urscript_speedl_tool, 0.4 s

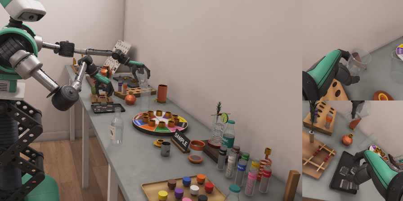R -240 485 1579, 1 100 0, 97 -1 24, 40, tips 15 19 124, 23 74 125, 6 74 125, -10 40 66, -21 39 59. L -23 414 1753, 38 89 -25, -91 32 -25, 53, tips 15 -13 124, 23 -81 125, 6 -81 126, -10 -43 56, -22 -42 51. Base. Camera 568, 2 30 95, 100 -7 0

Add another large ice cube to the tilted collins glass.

speedl(in_tool([0.001, 0.006, 0.066, 0.02, -0.02, 0.11]), a=5) # right
rq_move(149) # right
set_thumb([0.000, 0.000, 0.000]) # right
set_index([0.000, 0.000, 0.000]) # right
set_middle([0.000, 0.000, 0.000]) # right
set_ring([0.000, 0.000, 0.000]) # right
set_little([0.000, 0.000, 0.000]) # right
speedl(in_tool([0.000, 0.000, 0.000, 0.00, 0.00, 0.00]), a=5) # left
rq_move(153) # left
set_thumb([0.000, 0.000, 0.000]) # left
set_index([0.000, 0.000, 0.000]) # left
set_middle([0.000, 0.000, 0.000]) # left
set_ring([0.000, 0.000, 0.000]) # left
set_little([0.000, 0.000, 0.000]) # left
set_base([0.000, 0.000, 0.000])
